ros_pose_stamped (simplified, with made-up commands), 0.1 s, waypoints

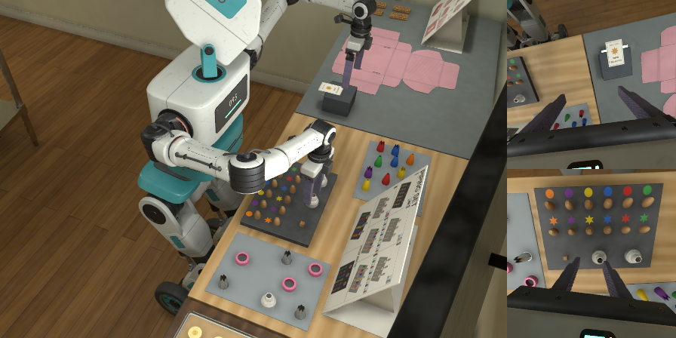R 440 -19 89, 0 0 -100, 12 99 0, 56. L 390 460 233, 0 0 -100, 0 100 0, 128. Base. Camera 698 -1017 1223, -30 64 -71, 90 44 2
right_pose: {position: {x: 0.4398, y: -0.0186, z: 0.0887}, orientation: {x: 0.060, y: 0.998, z: -0.002, w: 0.001}}
right_gripper: {position: 0.0565}
left_pose: {position: {x: 0.3900, y: 0.4596, z: 0.2327}, orientation: {x: 0.000, y: -1.000, z: 0.001, w: 0.000}}
left_gripper: {position: 0.1280}
base: {forward: 0.0000, left: 0.0000, turn_left: 0.000}

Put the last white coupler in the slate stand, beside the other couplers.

right_pose: {position: {x: 0.4418, y: -0.0653, z: 0.1017}, orientation: {x: 0.056, y: 0.998, z: -0.001, w: 0.001}}
left_pose: {position: {x: 0.3901, y: 0.4593, z: 0.2328}, orientation: {x: 0.000, y: -1.000, z: 0.000, w: 0.000}}
